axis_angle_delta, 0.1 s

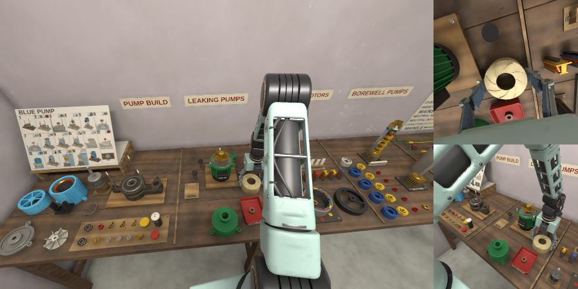R 508 -159 36, 0 0 -100, -10 -100 0, 97. Base. Camera 2 119 779, 73 -14 -66, -19 -98 0

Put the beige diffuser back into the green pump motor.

position: 0.0 0.0 1.5; rotation: -0.29 -0.95 0.08 0.1; gripper: 9.1
base: 0.0 0.0 0.0
